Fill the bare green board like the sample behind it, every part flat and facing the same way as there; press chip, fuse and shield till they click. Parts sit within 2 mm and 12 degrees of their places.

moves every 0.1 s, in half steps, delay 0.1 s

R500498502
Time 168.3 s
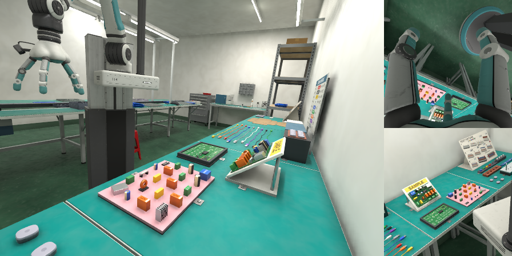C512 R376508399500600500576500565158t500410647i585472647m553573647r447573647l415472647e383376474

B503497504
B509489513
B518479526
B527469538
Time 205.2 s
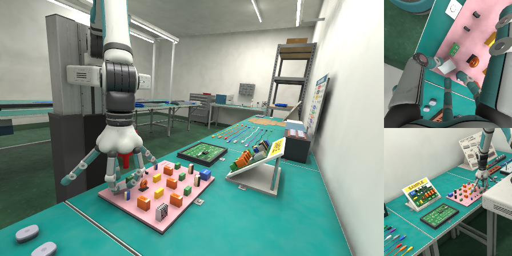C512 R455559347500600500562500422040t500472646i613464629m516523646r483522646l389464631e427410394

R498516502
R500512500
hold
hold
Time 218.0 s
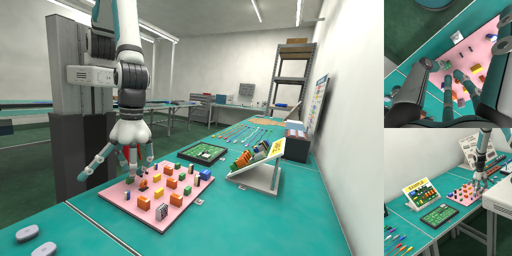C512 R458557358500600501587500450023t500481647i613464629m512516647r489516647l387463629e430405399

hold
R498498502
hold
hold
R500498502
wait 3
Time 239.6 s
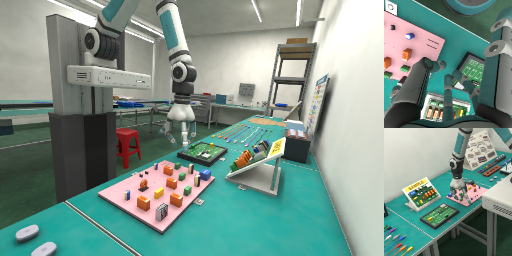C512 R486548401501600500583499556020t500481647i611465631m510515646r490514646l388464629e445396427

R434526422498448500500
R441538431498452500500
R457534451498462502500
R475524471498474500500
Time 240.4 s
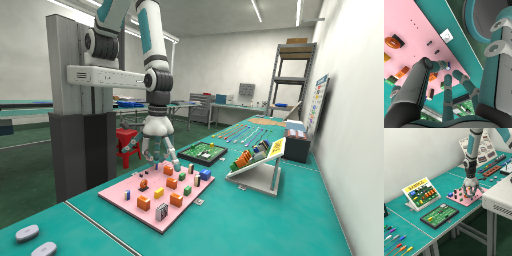C512 R471557382500600500549500587020t500481647i611465631m510515646r490514646l388464629e440402411

hold
R500508500
R500518500
R498520500
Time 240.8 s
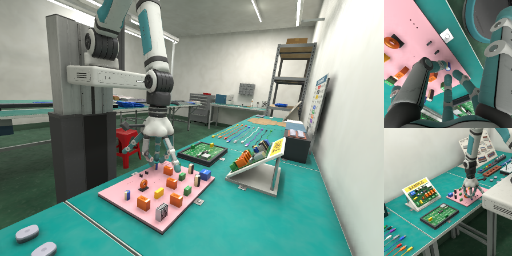C512 R471559382500600500549500587020t500481647i611465631m510515646r490514646l388464629e440402410

R498516500
R498508500
R498502502
hold
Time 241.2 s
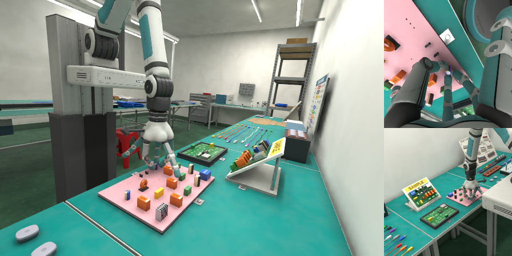C512 R471562382500600500549500587020t500481647i611465631m510515646r490514646l388464629e442405409

hold
Rt500502500i502499498m500499500r501499500
Rt500505500m498496500r502496500
Rt500505500
Rt500504500m497496500r502496500
Rt500503499m499499499r501499499
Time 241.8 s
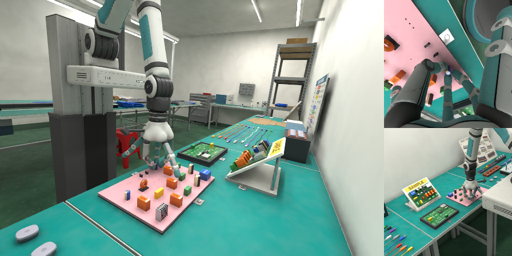C512 R471562382500600500549500587014t500485647i611464631m509513646r491512647l388464629e442405409

Rt500505497i499500501m498497498r503497498l504501504
Ri497501503l506502505
Rt500504498i495501504
Rm498497499l506502505
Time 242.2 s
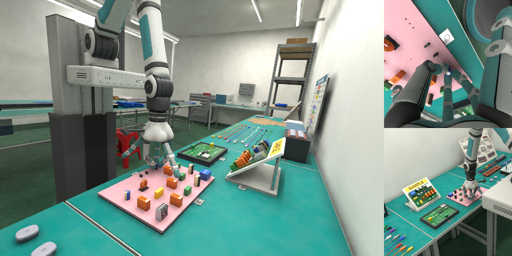C512 R471562382500600500549500587010t500488646i610464632m508511646r492511646l390464632e442405409

Ri496501503l506502505
Ri496501503l506502504
R498496500i496502503
R498486500
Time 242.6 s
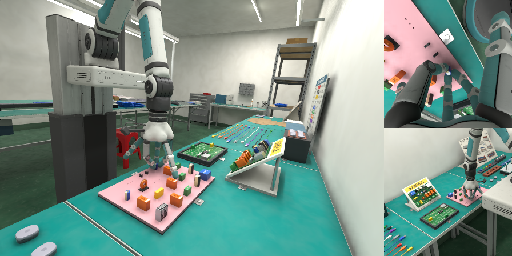C512 R471562382500600500549500587010t500488646i605466636m508511646r492511646l397467638e442405409

R498474502500504500500i497501502l503501502
R503458506500516500500i497501502
R512448515500532500500
R527458529500556500500
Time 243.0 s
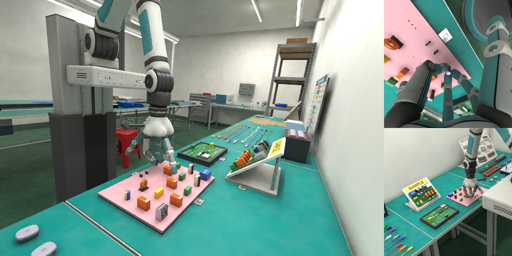C512 R471557382500600500554500584010t500488646i601467639m508511646r492511646l401468640e440401411

R537476543502576500500i498501501
R545488547502584500500
R547496550500586500500
R546500554500586500500
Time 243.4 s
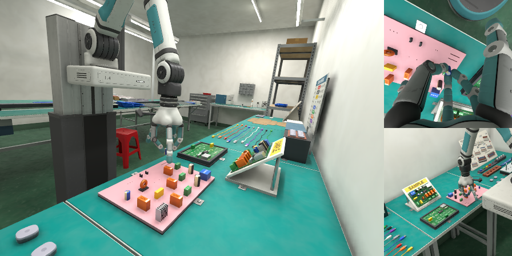C512 R479550391500600500589500546010t500488646i599468640m508511646r492511646l402468641e441397419

R546498554500586500500
R548498552500586498500
R548498552500584498500
R546498552502584498500
